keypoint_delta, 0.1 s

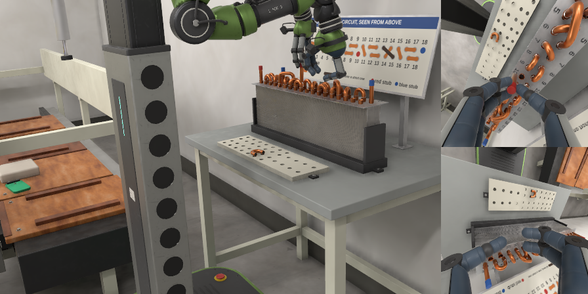R 266 225 1333, -17 88 45, -62 -45 64, 22, tips 0 -20 130, 12 19 130, -12 19 131. L 264 221 1616, -9 98 -19, 57 21 79, 4, tips 0 10 145, 12 -12 147, -12 -10 146. Base. Camera 522, -2 29 96, 100 7 0

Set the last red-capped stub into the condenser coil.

R532500456502509471505512487t500500500i500500500m500500500 L507505483511500527518507533t500495498i500507497m500502499 B500500500
